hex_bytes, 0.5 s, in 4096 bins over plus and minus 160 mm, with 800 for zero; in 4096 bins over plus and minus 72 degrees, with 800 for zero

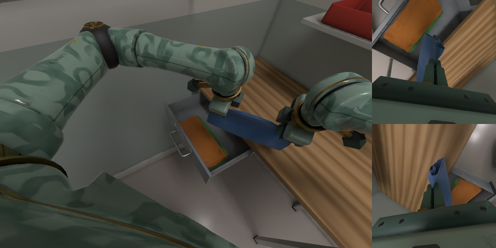R 288 354 235, 19 91 36, -43 41 -81, 4. L 124 354 320, 20 91 35, 43 -41 81, 3. Base. Head 26 54. Camera 1303, 0 81 58, 100 0 0

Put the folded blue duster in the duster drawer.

800800800800800800F63800800800800800800F668177DD832800800
